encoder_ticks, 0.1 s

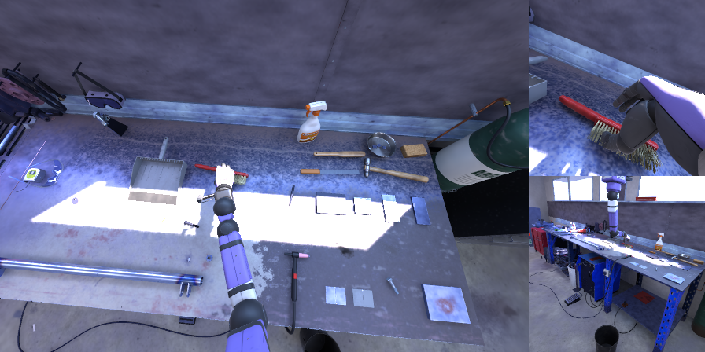R joints -24 6 81 5 -27 24, 542 237 972, 32 36 -88, 94 -3 33, 48, tips 15 15 122, 21 79 123, 4 78 123, -13 77 119, -28 81 106. Torso joints 488. Base. Head 5 69. Camera 256 4 1745, 36 3 -93, 8 -100 0
1779,2117,2966,2110,1739,2322,48,15,15,122,21,79,123,4,78,123,-13,77,119,-28,81,106,488,0,0,2048,2100,2830

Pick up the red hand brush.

1764,2182,2950,2144,1594,2300,44,15,18,122,21,78,123,4,76,123,-13,77,119,-27,79,107,488,0,0,2048,2100,2830
